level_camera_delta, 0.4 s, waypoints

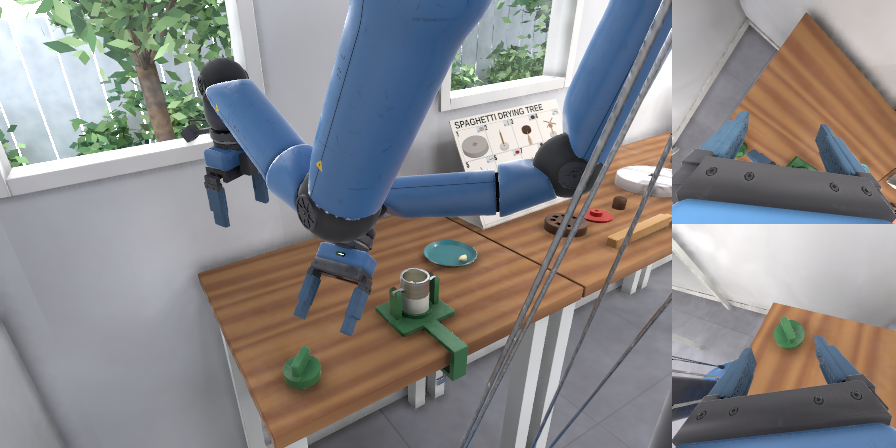R -50 446 571, -40 67 -63, -84 0 54, 82. L -193 301 725, -5 99 9, 55 -5 83, 94. Camera 532, -3 43 90, 100 7 0

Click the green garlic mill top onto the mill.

R480505484499499501500 L500500500
